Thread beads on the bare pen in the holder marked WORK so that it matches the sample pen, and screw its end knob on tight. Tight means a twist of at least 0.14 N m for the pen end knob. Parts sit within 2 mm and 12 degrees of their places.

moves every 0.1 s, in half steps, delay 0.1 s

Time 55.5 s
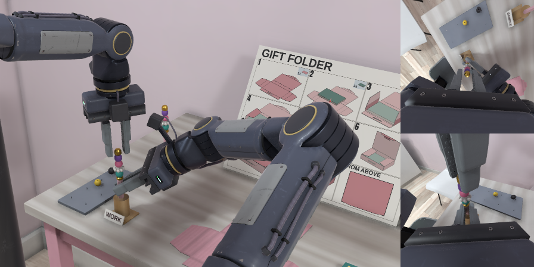C527 R455666514416553510511500599009e542605446 L457645514500600500588500548023e405568458

L499498497501374498500e511496492
R499500497 L501498498502372501500
L499498497500372500500
R499502497 L499498497500372500500
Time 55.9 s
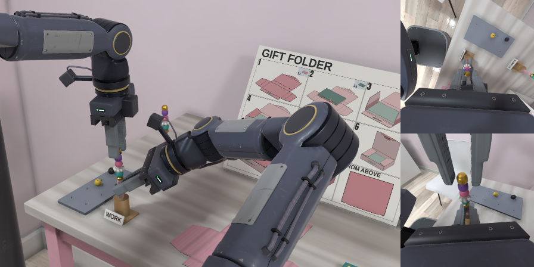C527 R455666514416553510511500599009e542605446 L457645514500600500516500599023e408567455

L498500499500372500500
L499500497500400500500
L501498498500450500500
hold
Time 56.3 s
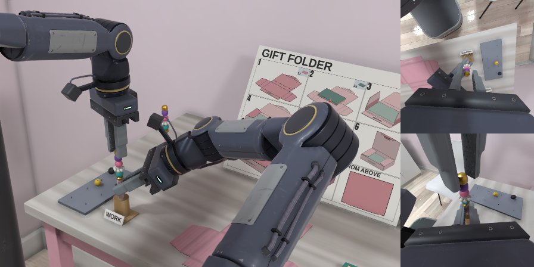C527 R455666514416553509511500599009e542605446 L457645514500600500437500578023e412566453

hold
hold
L498498499502500501486
hold
L499498497500500500500
